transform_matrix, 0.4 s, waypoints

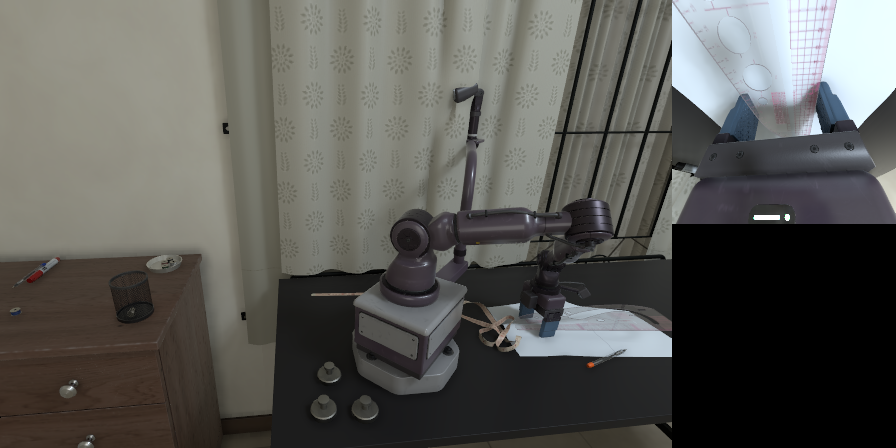R -219 -320 13, 0 0 -100, -75 66 0, 72. Camera -315 661 607, 58 -73 -36, -78 -62 1
matrix: -0.660 -0.751 -0.001 -0.219 -0.751 0.660 -0.001 -0.320 0.001 0.000 -1.000 0.013; gripper: 0.072

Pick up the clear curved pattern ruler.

matrix: -0.661 -0.750 -0.014 -0.220 -0.750 0.661 -0.016 -0.320 0.022 0.000 -1.000 0.038; gripper: 0.066
